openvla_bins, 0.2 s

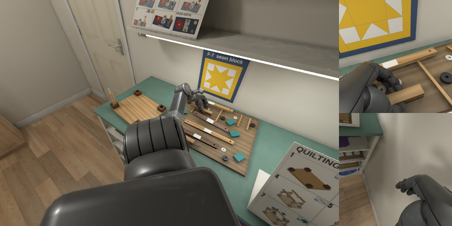R 354 576 2, -25 70 67, 97 17 19, 96, tips 15 -12 123, 21 106 124, 4 106 125, -13 107 122, -28 104 102. L 222 -21 878, 41 83 39, -59 56 -58, 19, tips 15 -28 125, 24 -62 126, 7 -62 126, -10 -40 66, -22 -39 59. Base. Head 79 44. Camera 622, 0 -72 -69

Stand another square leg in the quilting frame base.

128 128 128 128 128 128 255 128 128 128 128 128 128 128 128 128 128 128 128 128 128 128 128 127 127 128 128 128 7 128 120 126 127 131 127 128 131 127 128 128 126 129 128 125 128 128 128 128 128
